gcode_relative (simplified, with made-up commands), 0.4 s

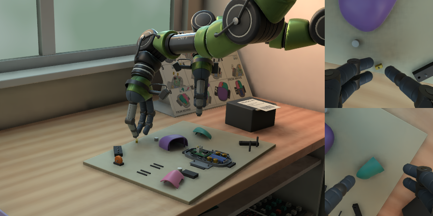R 531 -1 92, 0 0 -100, 52 -86 0, 71, tips 0 -44 146, 12 43 146, -12 43 147. L 609 181 46, 0 0 -100, -14 99 0, 16, tips 0 17 146, 12 -16 146, -12 -16 146. Base. Camera -137 1069 457, 58 -77 -29, -79 -61 3

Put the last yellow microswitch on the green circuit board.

T1 G91 G1 X0.0 Y0.0 Z0.0 A0.0 B0.0 C0.0 S71.1
T2 G91 G1 X-0.5 Y-0.5 Z-21.1 A0.0 B0.1 C2.3 S16.5
